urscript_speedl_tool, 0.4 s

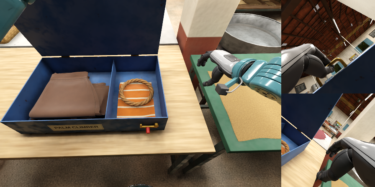R 220 336 352, -13 92 36, -8 -37 93, 60, tips 15 9 124, 21 84 125, 4 84 125. L -200 56 532, -2 46 89, 2 89 -46, 0, tips 16 -43 123, 21 -50 125, 7 -45 122. Base. Head 0 52. Camera 548, 0 79 61, 100 0 0

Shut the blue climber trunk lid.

speedl(in_tool([0.000, 0.000, 0.000, 0.00, 0.00, 0.00]), a=5) # right
rq_move(95) # right
set_thumb([0.000, 0.000, 0.000]) # right
set_index([0.000, 0.000, 0.000]) # right
set_middle([0.000, 0.000, 0.000]) # right
speedl(in_tool([-0.001, 0.044, -0.055, -0.03, 0.00, 0.00]), a=5) # left
rq_move(255) # left
set_thumb([0.000, 0.000, 0.000]) # left
set_index([0.000, 0.000, 0.000]) # left
set_middle([0.000, 0.000, 0.000]) # left
set_base([0.000, 0.000, 0.000])
set_head([0.00, 0.00])
